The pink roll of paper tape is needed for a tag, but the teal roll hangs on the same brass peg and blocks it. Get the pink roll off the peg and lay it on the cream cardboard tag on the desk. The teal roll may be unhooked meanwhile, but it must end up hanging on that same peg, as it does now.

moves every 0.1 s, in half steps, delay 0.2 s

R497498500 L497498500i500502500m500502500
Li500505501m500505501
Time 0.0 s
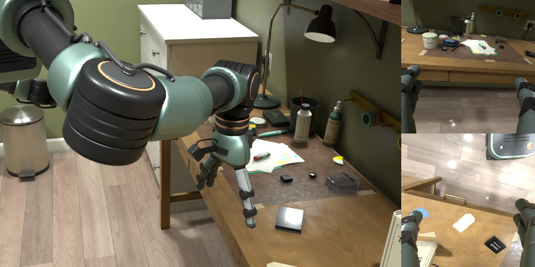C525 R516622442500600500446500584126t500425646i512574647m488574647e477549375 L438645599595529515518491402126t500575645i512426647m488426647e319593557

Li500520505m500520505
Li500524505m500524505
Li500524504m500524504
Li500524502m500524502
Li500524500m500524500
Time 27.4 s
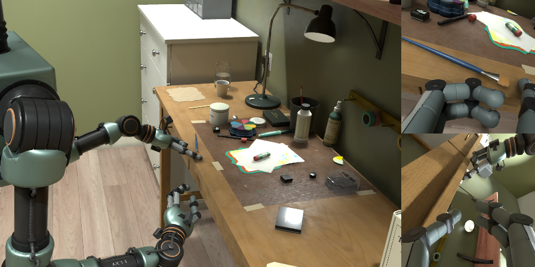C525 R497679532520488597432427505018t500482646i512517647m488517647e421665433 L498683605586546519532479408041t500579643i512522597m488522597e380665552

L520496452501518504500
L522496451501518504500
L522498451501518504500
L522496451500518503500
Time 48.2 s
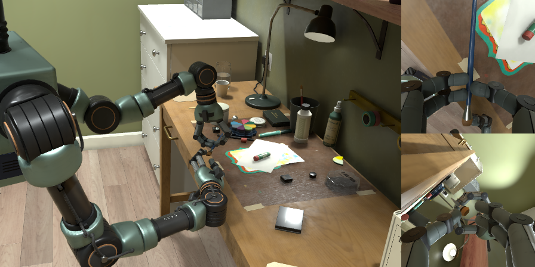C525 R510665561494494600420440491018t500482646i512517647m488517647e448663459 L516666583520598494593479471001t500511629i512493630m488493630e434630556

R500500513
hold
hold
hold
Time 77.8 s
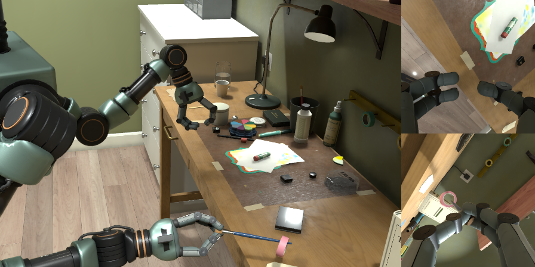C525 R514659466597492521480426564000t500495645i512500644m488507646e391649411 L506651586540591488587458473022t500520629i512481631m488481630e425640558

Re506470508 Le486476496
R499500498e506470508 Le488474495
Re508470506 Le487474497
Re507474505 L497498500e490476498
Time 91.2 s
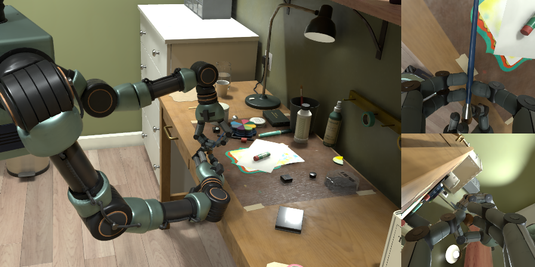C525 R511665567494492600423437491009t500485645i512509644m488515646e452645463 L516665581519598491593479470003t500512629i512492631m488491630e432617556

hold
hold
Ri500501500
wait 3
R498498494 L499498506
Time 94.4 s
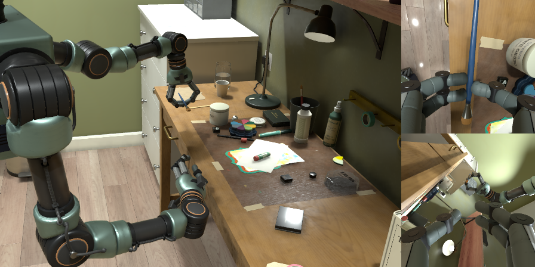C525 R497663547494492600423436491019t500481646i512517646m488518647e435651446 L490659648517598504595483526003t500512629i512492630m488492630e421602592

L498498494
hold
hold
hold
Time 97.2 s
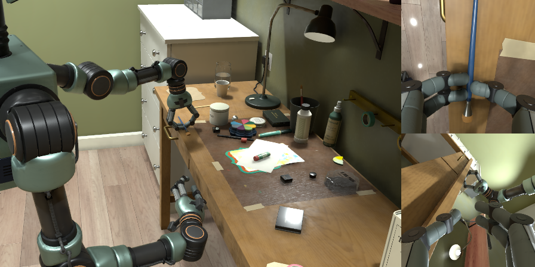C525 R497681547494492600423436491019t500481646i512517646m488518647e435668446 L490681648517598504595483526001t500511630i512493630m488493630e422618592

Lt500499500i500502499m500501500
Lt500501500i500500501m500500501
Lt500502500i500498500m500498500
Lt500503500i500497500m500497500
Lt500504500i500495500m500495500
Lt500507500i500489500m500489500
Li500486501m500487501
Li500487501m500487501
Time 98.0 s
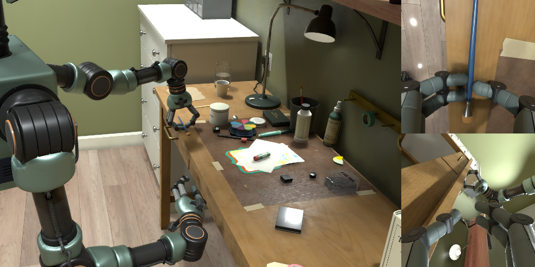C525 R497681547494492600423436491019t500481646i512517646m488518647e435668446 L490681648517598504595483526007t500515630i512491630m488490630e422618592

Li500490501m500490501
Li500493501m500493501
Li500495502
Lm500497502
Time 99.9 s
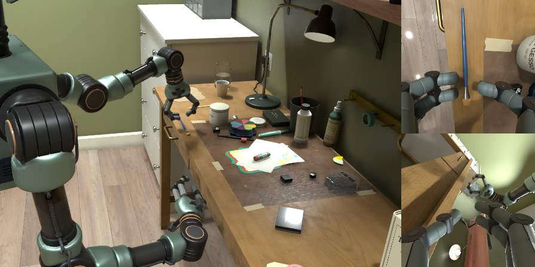C525 R497681547494492600423436491019t500481646i512517646m488518647e435668446 L489670648522597515596476515022t500520630i512481631m488481631e418627589

L491500495528522490500
L492500496526522491500
L490500498526522491500
L490500498525520490500
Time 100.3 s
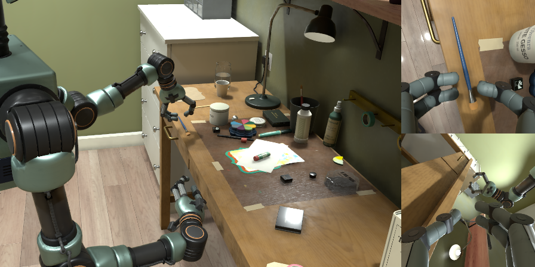C525 R497681547494492600423436491019t500481646i512517646m488518647e435668446 L488670648532590529595468495022t500520630i512481631m488481631e410640585

L489500496525520490500
L489500496526520491500
L490500498528520490500
L490500498528520490500
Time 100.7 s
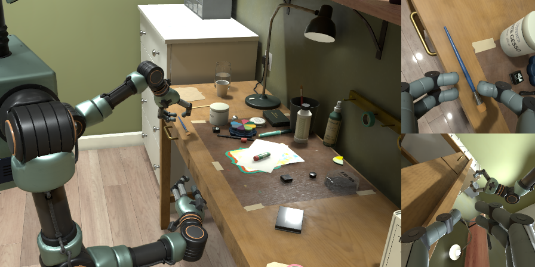C525 R497681547494492600423436491019t500481646i512517646m488518647e435668446 L486670648543582539590465475022t500520630i512481631m488481631e401648581

L490500498525522490500
L490500498525522490500
L490502498526520491500
L490500498526520491500
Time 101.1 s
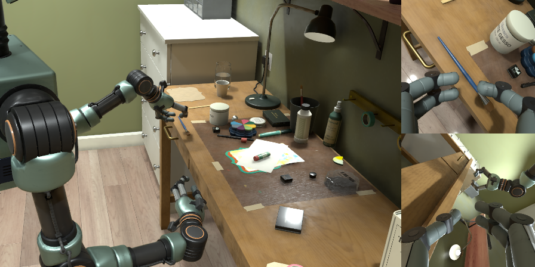C525 R497681547494492600423436491019t500481646i512517646m488518647e435668446 L485671648555570546582466455022t500520630i512481630m488481631e392655578

L490500498528522490500
L489500499527522488500
L489500499525520490500
L492500499524518491500
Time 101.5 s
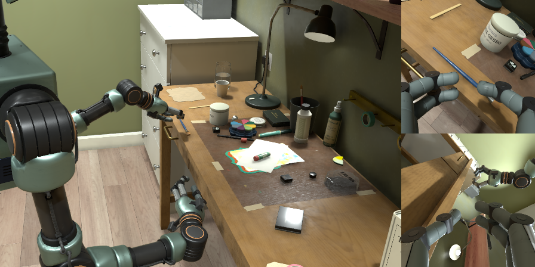C525 R497681547494492600423436491019t500481646i512517646m488518647e435668446 L483671647566557549572471437022t500520630i512481630m488481631e382658576

L493500498519516492500
L496500498512510495500
L499498498506504498500
L499498498
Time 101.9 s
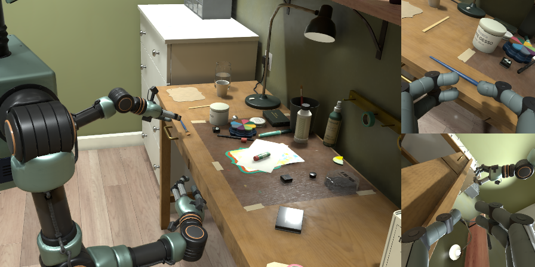C525 R497681547494492600423436491019t500481646i512517646m488518647e435668446 L482671647575545548562477425022t500520630i512481631m488481631e373660576

hold
hold
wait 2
L500496500
hold
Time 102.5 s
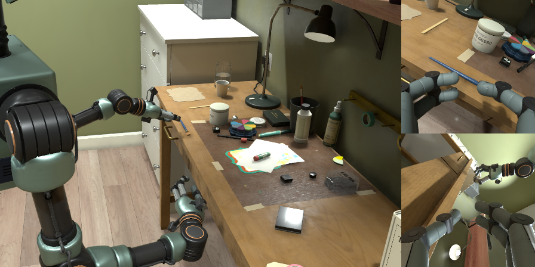C525 R497681547494492600423436491019t500481646i512517646m488518647e435668446 L482671647576544548561478424022t500520630i512481631m488481631e372660576

L500496500
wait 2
Lt500515509i500509503m500509503
Lt500521511
Lt500514510i500516490m500516490
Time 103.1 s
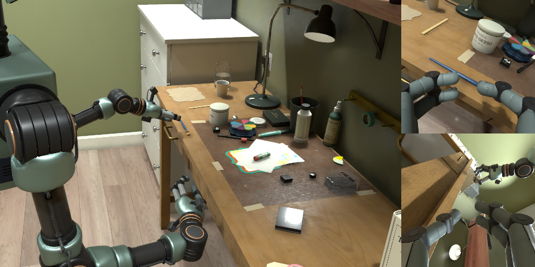C525 R497681547494492600423436491019t500481646i512517646m488518647e435668446 L482671648576544548561478424022t500520630i512481631m488481631e372660576

Lt500513508i500516489m500516489
Lt500513507i500515489m500515489
Lt500515505i500513488m500513488
Lt500518503i500512487m500512487
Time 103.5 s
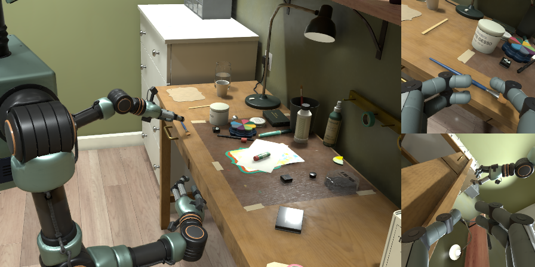C525 R497681547494492600423436491019t500481646i512517646m488518647e435668446 L482671648576544548561478424026t500541644i512499624m488499624e372660576

Lt500519500i500511486m500511486
Lt500519498i500510487m500510486
Lt500514498i500509488m500509488
Lt500508498i500507490m500507490
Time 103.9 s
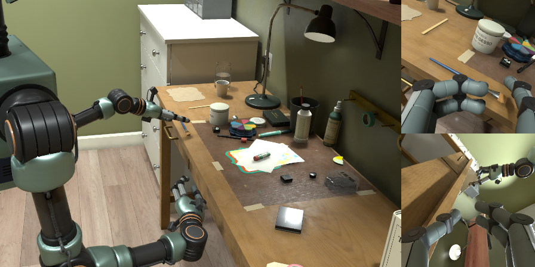C525 R497681547494492600423436491019t500481646i512517646m488518647e435668446 L482671648576544548561478424034t500564648i512513609m488513609e372660576

hold
L499498498i500502497
L499506498m500501499
L499518498
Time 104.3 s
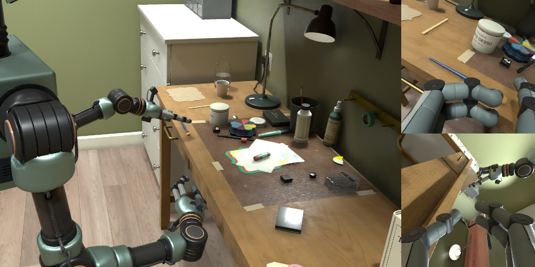C525 R497681547494492600423436491019t500481646i512517646m488518647e435668446 L482671648576544548561478424037t500575645i512521598m488521598e372660576

L498534501
L497544503
L497538500
L499528498
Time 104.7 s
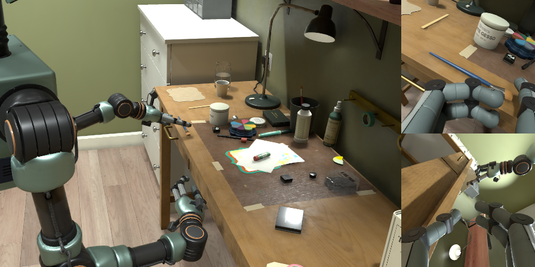C525 R497681547494492600423436491019t500481646i512517646m488518647e435668446 L482676648576544549561478424037t500575645i512521597m488521597e372660575

L499518498
L499512498
Lt500499501
Lt500498501
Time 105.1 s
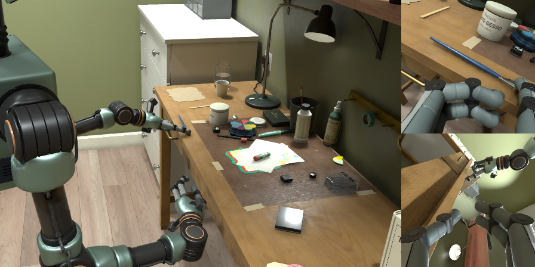C525 R497681547494492600423436491019t500481646i512517646m488518647e435668446 L482682648576544548561478424037t500576645i512521597m488521597e372661574

L499504498
hold
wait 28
L495504504
L493504511
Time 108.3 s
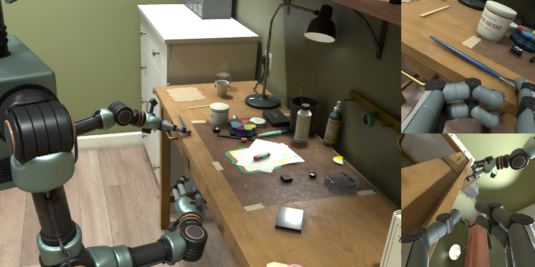C525 R497681547494492600423436491019t500481646i512517646m488518647e435668447 L482682648576543548561477424037t500576645i512521597m488521597e373661574

L491504523
L488504533
L485502541
L483502545
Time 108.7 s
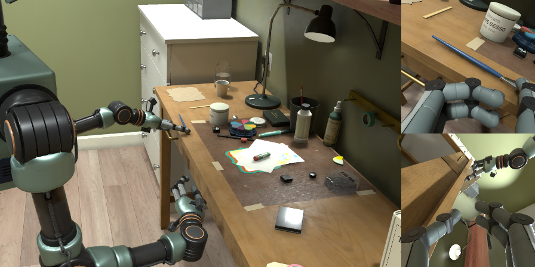C525 R497681547494492600423436491019t500481646i512517646m488518647e436668447 L481682651576543548561477424039t500577644i512521597m488521597e372660575

L484502547
L486502546
L483502545
L483504545
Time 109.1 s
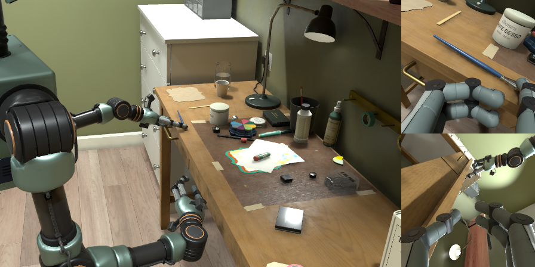C525 R497681547494492600423436491019t500481646i512517646m488518647e435668447 L478682660576543548561477424039t500577644i512521597m488521597e372657581

L483502545
L484502547
L484502547
L485502544
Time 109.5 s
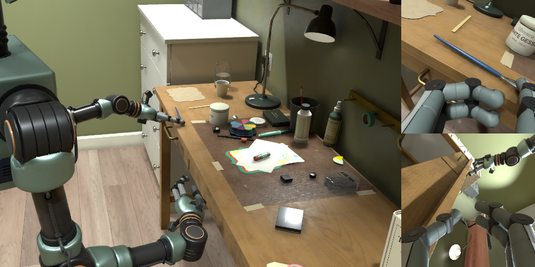C525 R497681547494492600423436491019t500481646i512517646m488518647e435668447 L475682669576543548561477424039t500577644i512521597m488521597e373654586

L485502544
L485502544
L483502545
L483502545
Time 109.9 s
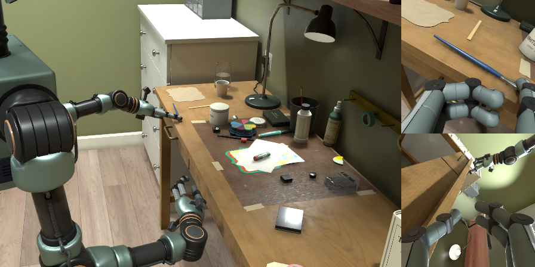C525 R497681547494492600423436491019t500481646i512517646m488518647e435668447 L473682679576543548561477424039t500577644i512521597m488521597e375650591

L485502544
L486502546
L485504544
L485504544
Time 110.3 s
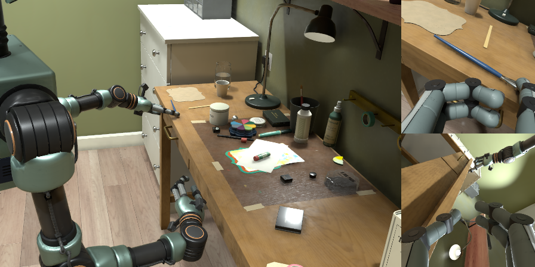C525 R497681547494492600423436491019t500481646i512517646m488518647e435668447 L470682688576543548561477424039t500577644i512521597m488521597e378645596

L485502541
L486502540
L490502529
L493502516
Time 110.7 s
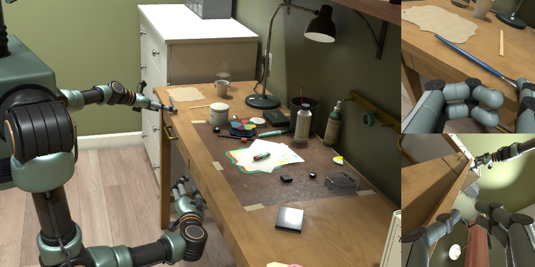C525 R497681547494492600423436491019t500481646i512517646m488518647e435668446 L467682697576543548561477424039t500578644i512521597m488521597e384638601

hold
hold
hold
hold
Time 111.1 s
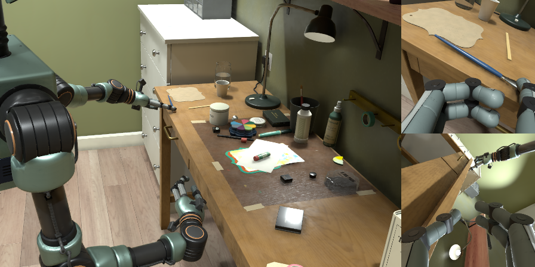C525 R497681547494492600423436491019t500481646i512517646m488518647e435668446 L466682700576543548561477424039t500578644i512521597m488521597e388633604

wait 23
Rt500494500i500506500m500506500 L499496498
Rt500486500i500514500m500514500 L499490498
Rt500481500i500520500m500519500 L496482498
Rt500485500 L495472497
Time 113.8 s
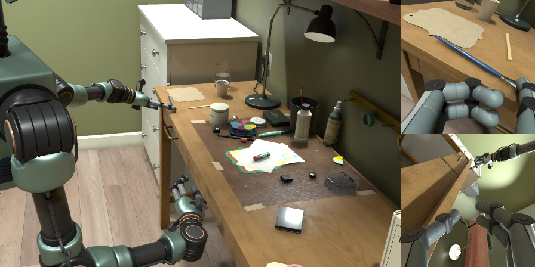C525 R497681547494492600423436491025t500478646i512520646m488520647e435668446 L466682700576544548561477424038t500577645i512521597m488521597e388633604

Ri500509500 L488460495
L481452487
L470450473
L460452458
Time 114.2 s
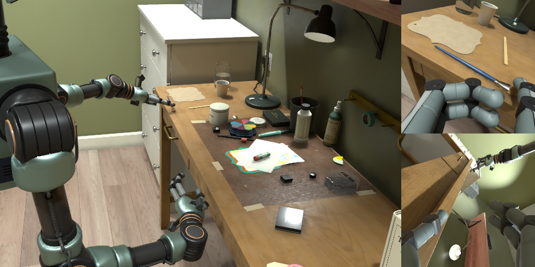C525 R497681548494492600423436491058t500462646i512537647m488537647e435668446 L464676700576544549562478424036t500574646i512521597m488521597e383635603

L454456445
L452456439
L452456436
L457460442
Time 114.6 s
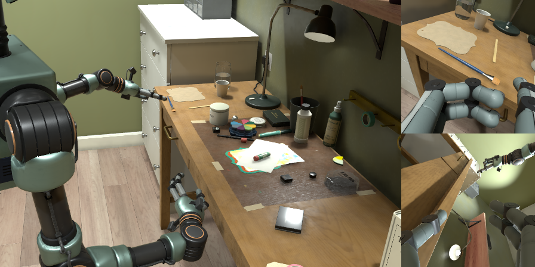C525 R497681548494492600423436491059t500461646i512538647m488537647e435668446 L456668691575544549562479424036t500574646i512521597m488521597e365640601

L467470454
L479478468
hold
L498494494
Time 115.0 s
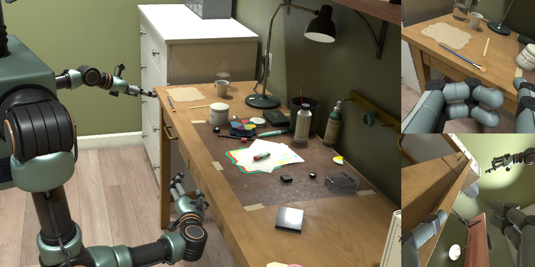C525 R497681547494492600423437491059t500461646i512538647m488537647e436668446 L448661681575544549562478424036t500574646i512521597m488521597e345635600

hold
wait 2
R500498497
hold
R502498496
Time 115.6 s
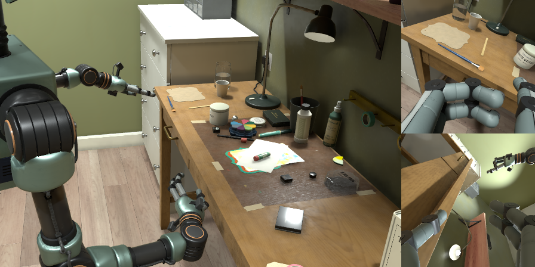C525 R497681547494492600423436491059t500461646i512538647m488537647e436668447 L448660680576544548561478424036t500574646i512521597m488521597e342633601

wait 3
Li500499505m500499505
Li500487529m500487529
Lt500501500i500457549m500459549
Li500425544m500416543
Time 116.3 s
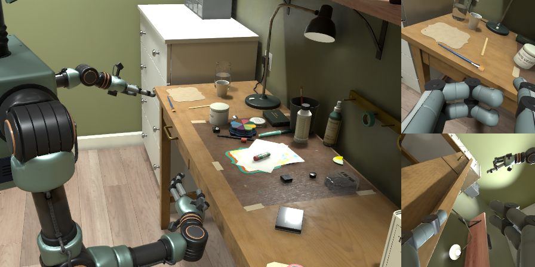C525 R497681547494492600423436491059t500461646i512538647m488537647e436668446 L448660680576544548561478424036t500574646i512521601m488521601e342633601

Li500425523m500419521
Li500442502m500448502
Li500469495m500474495
hold
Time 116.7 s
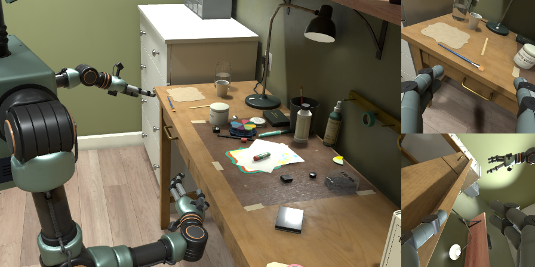C525 R498681547494492600423436491059t500461646i512538647m488537647e436668446 L448660680576544548561478424113t500575646i512448651m488443651e342633601

hold
hold
hold
hold
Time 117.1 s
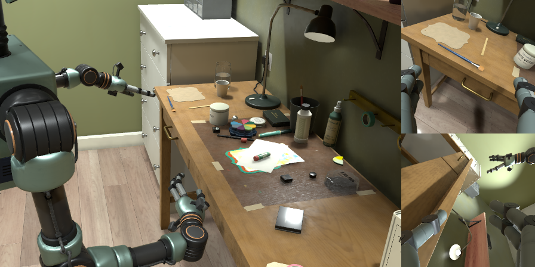C525 R497681547494492600423436491059t500461646i512538647m488537647e436668446 L448660680576544548561478424126t500575646i512427647m488427647e342633601

hold
hold
hold
hold
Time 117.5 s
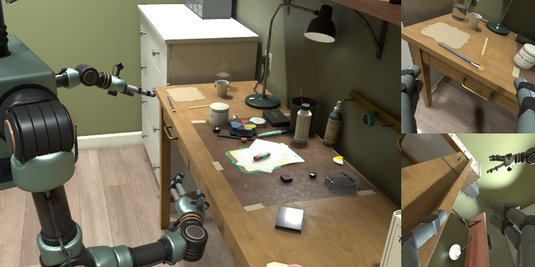C525 R497681547494492600423436491059t500461646i512538647m488537647e436668446 L448660680576544548561478424126t500575646i512426647m488426647e342633601

hold
hold
hold
hold
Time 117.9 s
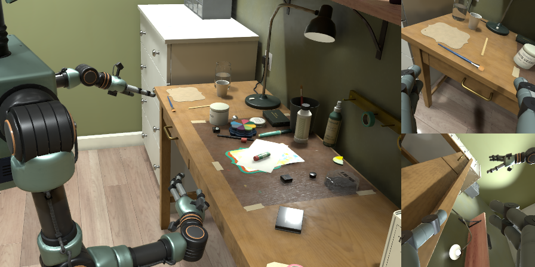C525 R497681547494492600423436491059t500461646i512538647m488537647e436668446 L448660680576544548561478424126t500575646i512426647m488426647e342633601

done
